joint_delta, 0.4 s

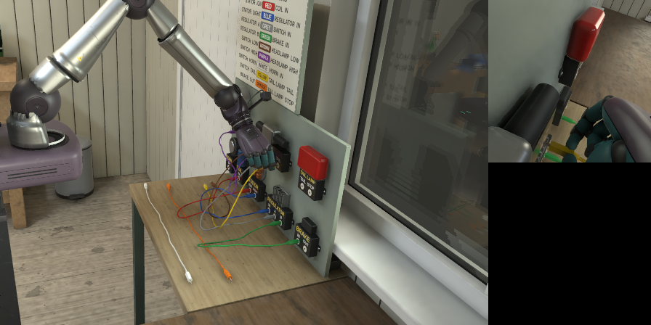R joints 6 45 -6 90 121 -38 -40, 626 -213 207, 37 -5 -93, -10 -99 1, 0, tips 16 36 107, 18 55 110, 7 45 63, -10 43 56, -22 42 51. Torso joints 756. Base. Camera -85 -1220 742, 49 78 -39, 86 -50 7

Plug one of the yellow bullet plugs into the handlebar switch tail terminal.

R503511509473509488486501t504521485i505478482m500500500r500500500l501500501 B500500500
